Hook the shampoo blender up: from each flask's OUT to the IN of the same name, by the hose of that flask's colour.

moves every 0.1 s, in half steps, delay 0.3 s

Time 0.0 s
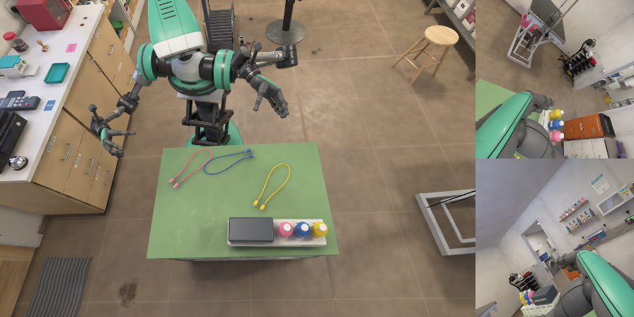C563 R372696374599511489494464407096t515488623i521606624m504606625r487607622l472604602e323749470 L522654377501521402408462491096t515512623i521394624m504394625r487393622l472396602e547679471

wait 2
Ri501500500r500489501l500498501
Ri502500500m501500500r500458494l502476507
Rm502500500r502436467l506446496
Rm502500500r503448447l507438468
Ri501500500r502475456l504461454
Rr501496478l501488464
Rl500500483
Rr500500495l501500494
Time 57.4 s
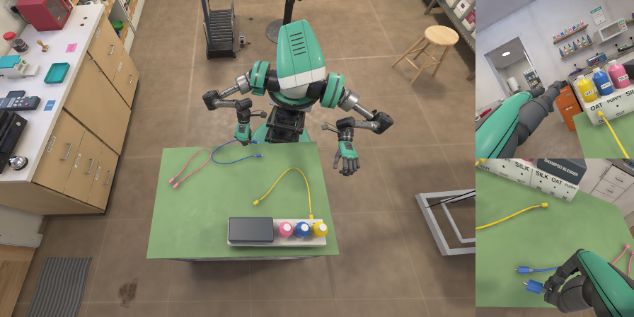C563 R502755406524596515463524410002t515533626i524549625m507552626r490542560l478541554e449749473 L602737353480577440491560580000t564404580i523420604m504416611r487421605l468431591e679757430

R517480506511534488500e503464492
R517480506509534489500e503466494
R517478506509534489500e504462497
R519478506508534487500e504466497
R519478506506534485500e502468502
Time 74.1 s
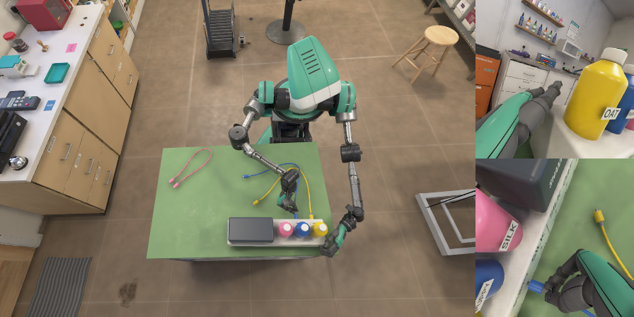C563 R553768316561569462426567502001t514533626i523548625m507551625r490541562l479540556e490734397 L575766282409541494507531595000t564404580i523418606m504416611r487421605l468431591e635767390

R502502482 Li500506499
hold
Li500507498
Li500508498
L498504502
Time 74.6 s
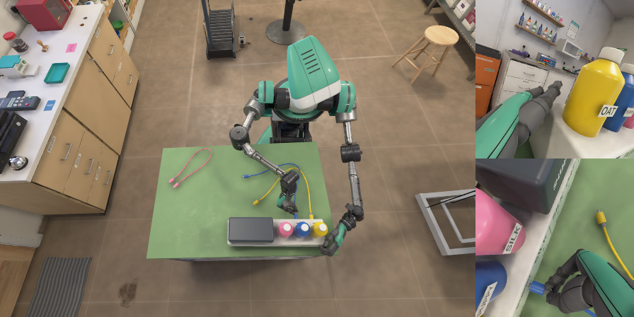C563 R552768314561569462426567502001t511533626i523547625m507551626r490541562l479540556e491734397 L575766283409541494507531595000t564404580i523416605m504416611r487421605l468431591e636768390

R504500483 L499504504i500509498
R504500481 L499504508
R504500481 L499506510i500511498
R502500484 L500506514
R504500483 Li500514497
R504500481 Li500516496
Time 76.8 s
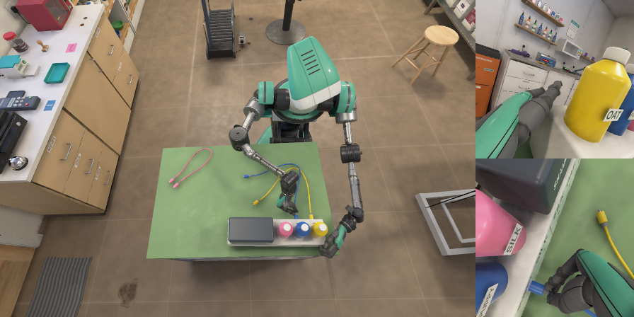C563 R552768314561569461426567503000t510533626i523546624m507551626r490541562l479540556e490734397 L575766281409541494508531595000t564404580i524422604m504416611r486422606l468431591e635766389

Rt506505498i501509502m500505500r500500502l500500502 L505504489i500512495
R498496502t505496499i502518502m500514500 L516496486i500510496
R494492503t504492499i502522502m500516500r500500502l500500502 L532490484i500506497
R487480508t502491499i501520500m500513500r500500502 L551482489i500502499
R482468515t501494500i499509499e483482510 L563474500i500496502
R477454525t500498500i499502499l501500501e476476515 L565462520i500489504
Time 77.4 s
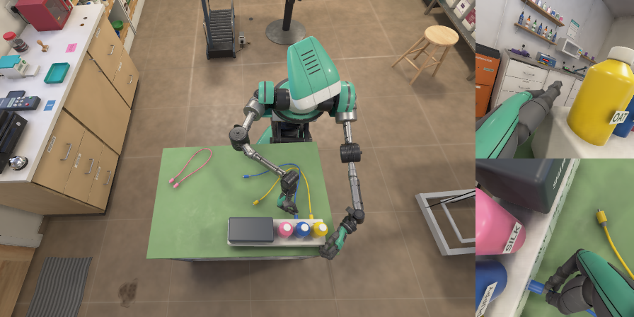C563 R553768314561569461426567502002t512533625i523548625m507553625r490541563l478540557e490734397 L575767280409541494508531595000t564404580i523428602m504416611r486422606l468431591e633762388

R478444535500498502500r500499501 L556448539i500489504e576552528
R476446533497492508500l501499501 L545446552497498494500
R477456523494486515500 L538448557492498489500
R476468513490480519500 L530450559487496480500
R475478507489476524500 L524456559484494474500
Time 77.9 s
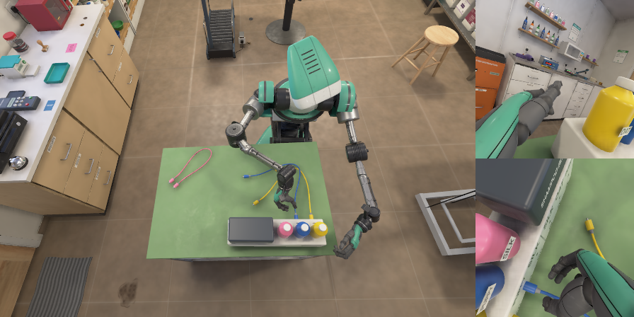C563 R548760319561569461425567502028t515525624i523568625m507569625r490541565l479540559e485730400 L590759281409541493507531595000t564404580i523423604m504416611r486422606l468431591e643764390

R474480505487474526500 L522456560484492470500
R476480505488474528500 L522458562484492468500
R476478505488476528500 L524460561484492468500
R476482505487476526500 L522460560484492468500
R476482505487476526500 L522462558484492468500
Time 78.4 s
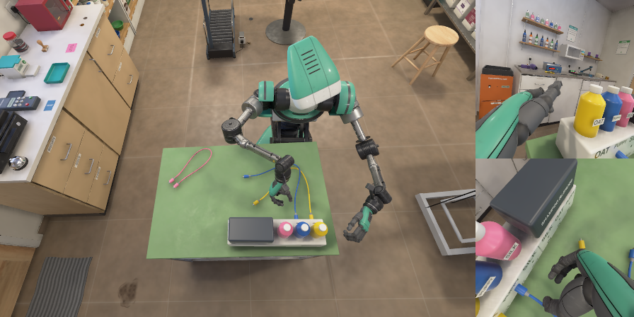C563 R541752323554576465416552483028t515525624i523568625m507569625r490540566l479539560e481726403 L598748296419556483508539592000t564404580i523420605m504416611r486422606l468431591e662770398

R474480505487476526500 L522460558484492468500
R476480505489476526500e482484519 L524462559484492470500
R476480505489476526500 L524462559484492470500
R477480507487476526500 L522464560484492468500e540468525
R477480507487476526500 L522462558484492468500
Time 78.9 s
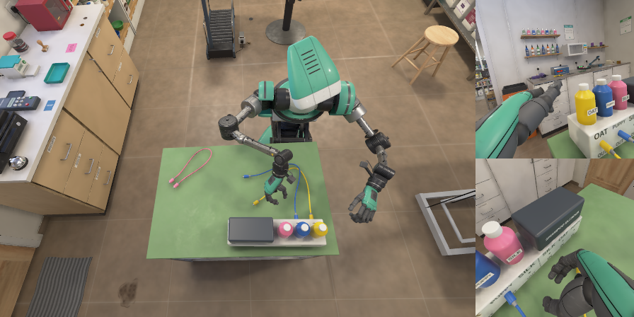C563 R535747324543584467413528460028t515525624i523568625m507569625r490540566l479539560e477724407 L605739310440573467513550586000t564404580i523420605m504416611r486422606l468431591e675766405

R477480507487474526500 L522462558484492468500
R476480505487474526500 L522464560484492468500
R474482505487476526500 L522464562486494470500
R477482507487476526500 L522464560488494473500
R477482507487476526500 L521468550492496483500
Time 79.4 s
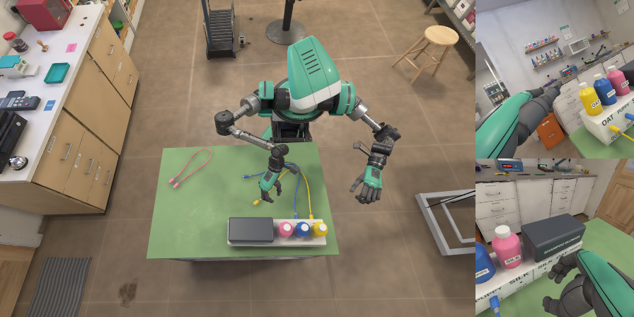C563 R528742325530589466421504439028t515525624i523568625m507569625r490540566l479539560e472721412 L612730325464580451521558579000t564404580i523420605m504416611r486422606l468431591e685759412

R477482507489476526500 L517476538495498491500
R477482507489476526500 L511488521
R477480507487476526500 L503496508
R475480507487476524500
R473480508489478522500
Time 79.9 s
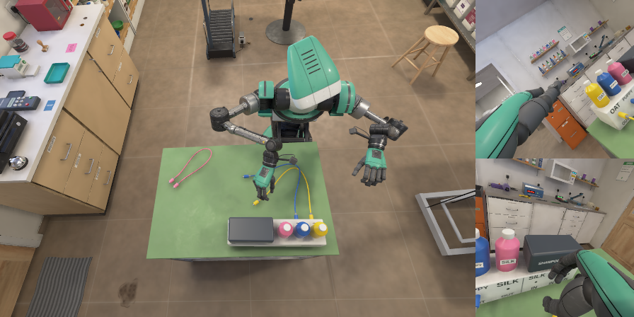C563 R521738327517591462438480424028t515525624i523568625m507569625r490540566l479539560e466722418 L618722338482579442528561574000t564404580i523420605m504416611r486422606l468431591e691753418

R471480508492484517500e480502531
R474482505495490511500e485498524
R484488504
hold
R498500500500500500500
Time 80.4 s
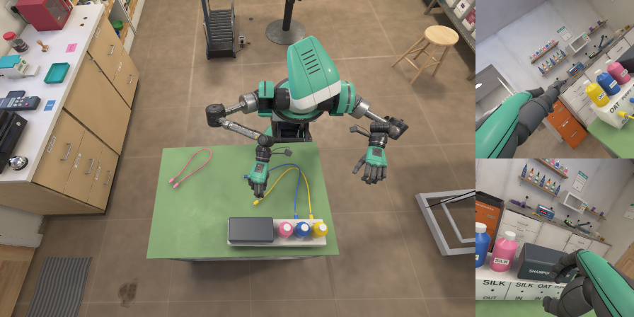C563 R514733328506589456459462417028t515525624i523568625m507569625r490540566l479539560e460723426 L619722339483579442529561574000t564404580i523420605m504416611r486422606l468431591e692753418

hold
hold
L500498502
L501496504
L503496504
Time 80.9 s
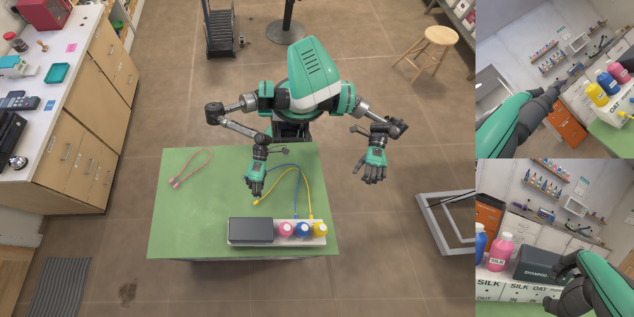C563 R512731328505589455462460417028t515525624i523568625m507569625r490540566l479539560e459723428 L619722339483579442529561574000t564404580i523420605m504416611r486422606l468431591e692753418

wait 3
Lt502502501i500498502
Lt511522514i500494511m501497503r500505499l500501500
Lt506553533i501484518m501490508r501520491l501507497
Lt479581542i501482517m501483512r503533476l506522487
Lt447583531i501485509m501483510r503531465l509527477
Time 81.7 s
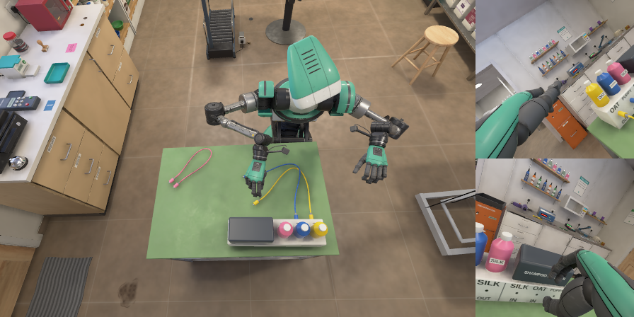C563 R512731329505589455462460417028t515525624i523568625m507569625r490540566l479539560e459723428 L619721339483579442529561574000t565405580i523420605m504416611r486422606l468431591e692752418

Lt446560514m501488506r503518471l512520474
Lt465533499i500495499l508507483
Li500497499r500502494l503502491
Lt494506498l501500496
hold
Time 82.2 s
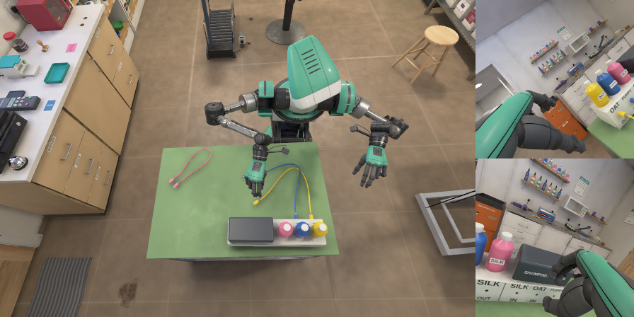C563 R512731329505589455462460417028t515525624i523568625m507569625r490540566l479539560e459723428 L619721339483579442529561574087t530498626i524397625m506396625r490458572l477458570e692752418

hold
hold
Ll500501500 B499498501
B498490502
B495479504
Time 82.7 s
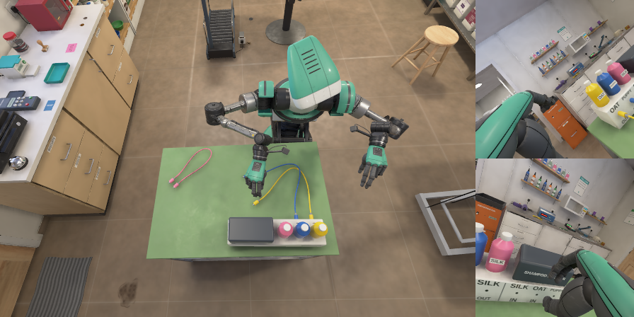C563 R512731329505589455462460417028t515525624i523568625m507569625r490540566l479539560e459723428 L619721339483579442529561574096t515513623i524394624m506394626r490460566l479460560e692752418

B493468506
B490459508
B489451510
B487446511
B487443512
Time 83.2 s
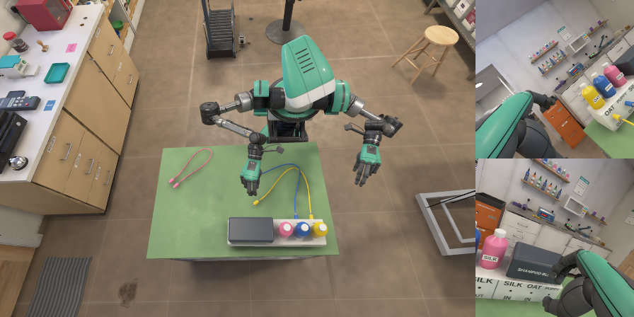C563 R506731330506589455463460416028t515525624i523568625m507569625r490540566l479539560e453723429 L612721342483579442528561575096t515513623i524394624m506394626r490460566l478461560e685752422

B487442512
B488444512
B488448510
B489455509
B491463508
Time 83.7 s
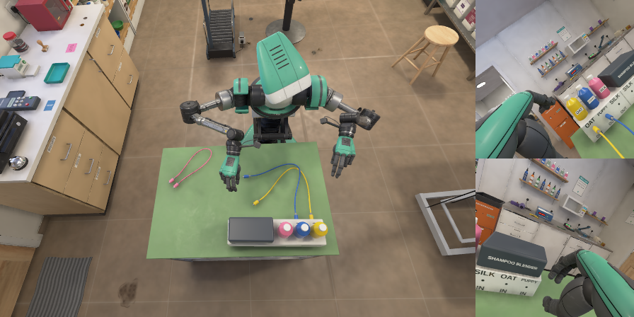C563 R484731335508589455466460415028t515525624i523568625m507569625r490540566l479539560e428723431 L590721352486579441525561576096t515513623i524394624m506394626r490460566l478461560e661752433

B494473506
B496484503
B500492501
B505488499
B511475497
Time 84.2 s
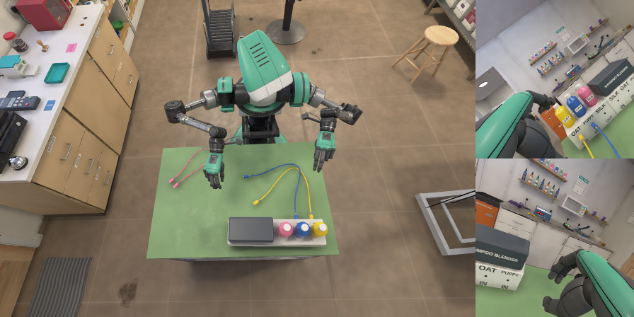C563 R469731338509589455468460414028t515525624i523568625m507569625r490540566l479539560e408723433 L574721357488579440523561576096t515513623i524394624m506394626r490460566l478461560e641752442

R494504497 B515459495
B519449494
B521445493
B520448494
B517456495
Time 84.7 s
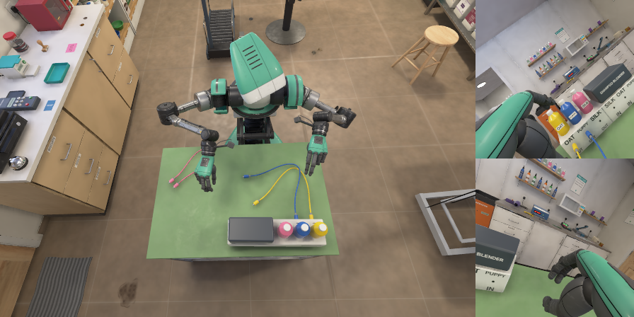C563 R456731334508589455468460414028t515525624i523568625m507569625r490540566l479539560e398723430 L562722352487579441523561576096t515513623i524394624m506394626r490460566l478461560e630752438

B512469497
B506485498
hold
L511498505500500502500
hold
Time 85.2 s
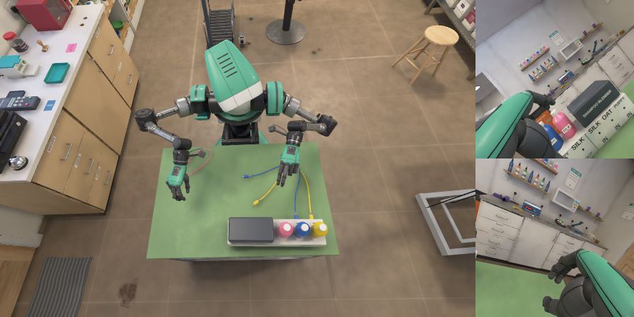C563 R429732325508589455466460415028t515525624i523568625m507569625r490540566l479539560e372723422 L535721342486580441525560576096t515513623i524394624m506394626r490460566l478461560e605752426

hold
L494500499
hold
hold
hold
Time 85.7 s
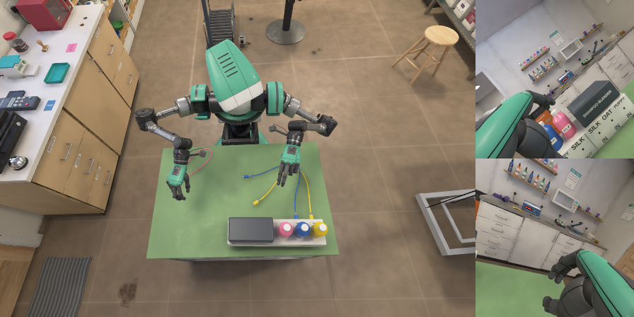C563 R430731326508589455466460415028t515525624i523568625m507569625r490540566l479539560e371723422 L536721342486580441525560576096t515513623i524394624m506394626r490460566l478461560e604752425

hold
hold
R504506499502494500500 L493510507506496501500t500491501i500504501m500504499
R508514497506486497500 L484522516512492500500t500485501i500510501m500510499
R509524493510478497500 L471538526520488501500t500484501i500513501m500512500
R513528490513472494500 L462548531527486502500t500487500i500512500m500513500
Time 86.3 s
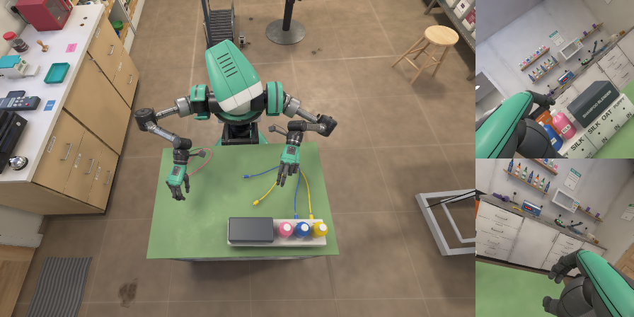C563 R430731326508589455466460415028t515525624i523568625m507569625r490540566l479539560e371723422 L536721342486580441525560576096t515513623i524394624m506394626r490460566l478461560e604752425

R517530490513468494500 L458554534531484502500t500487500i500511500m500513500
R517532490513466494500 L458556536533482502500t500486500i500512500m500512500
R517534490513466494500 L458556536533482502500t500486500i500512500m500512500
R517534490513468494500 L460556536533484504500t500488500i500512500m500512500
R519534489513468492500 L460556536531484504500t500491500i500512500m500512500
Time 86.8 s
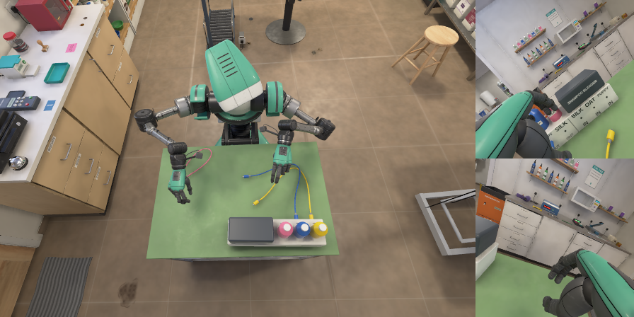C563 R433737325517592464480468407028t515525624i523568625m507569625r490540566l479539560e370726422 L530730348489588453516548586070t515494624i524409625m506408625r490460566l478461560e600753419

R519534489513466492500 L460556536531484504500t500498500i500503500m500502500l500500499e472496469
R519534489515466494500 L458556536529484504500t502477493i499513497m500511496r500500498l501499498e481480476
R517534490515468494500 L460556536527484504500t500499500i500504500m500503500r501500500l501500500e490474483
R519534489513468494500e521508473 L470546530519490504500t501486496i499509498m500509498r500500499l501500499e495476493
R519534489511468494500 L477534523512494502500t503473488i498517495m499516495r500500497l500500498e499482496
